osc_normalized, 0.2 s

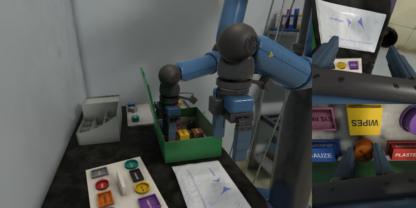R 438 -3 34, 3 -1 -100, -16 99 -1, 35. L 361 301 160, 2 1 -100, 0 100 1, 94. Base. Camera 581 717 432, -13 -93 -35, -99 16 -5

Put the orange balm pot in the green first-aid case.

[0.000, 0.000, 0.000, 0.000, 0.000, 0.000, 0.13, 0.000, 0.000, 0.000, 0.000, 0.000, 0.000, -1.00, 0.000, 0.000, 0.000]
